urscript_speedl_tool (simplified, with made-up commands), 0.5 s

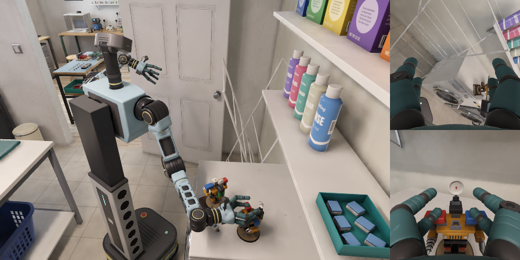R 214 801 657, 97 1 26, 26 -3 -97, 55, tips 19 -36 131, 19 36 131, -19 33 130, -19 -30 131. L -248 545 1481, 87 48 -11, 31 -70 -65, 112, tips 19 66 131, 19 -66 131, -19 -66 131, -19 66 131. Base. Camera 958, -1 54 84, 100 1 0

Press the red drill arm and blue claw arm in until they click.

right: speedl(in_tool([-0.003, 0.002, 0.000, 0.00, 0.00, 0.00]), a=5)
right: rq_move(129)
right: set_thumb([0.000, 0.000, 0.000])
right: set_index([0.000, 0.000, 0.000])
right: set_middle([0.000, -0.007, 0.006])
right: set_ring([0.000, -0.005, 0.006])
left: speedl(in_tool([-0.001, 0.002, 0.000, 0.00, 0.00, 0.00]), a=5)
left: rq_move(0)
left: set_thumb([0.000, 0.000, 0.000])
left: set_index([0.000, 0.000, 0.000])
left: set_middle([0.000, 0.000, 0.000])
left: set_ring([0.000, 0.000, 0.000])
set_base([0.000, 0.000, -0.002])
